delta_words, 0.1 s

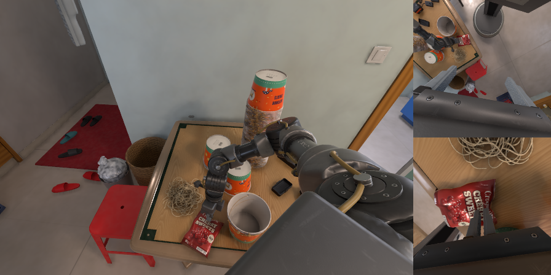R 14 781 378, -10 98 -18, 44 21 88, 8. L -191 51 193, 0 100 0, -78 0 -63, 110. Camera 834, 0 66 75, 100 0 0

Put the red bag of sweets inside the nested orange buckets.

R left 5 up 6 near 8 tipaway 1 ccw 11 tipleft 2 open 32 L right 0
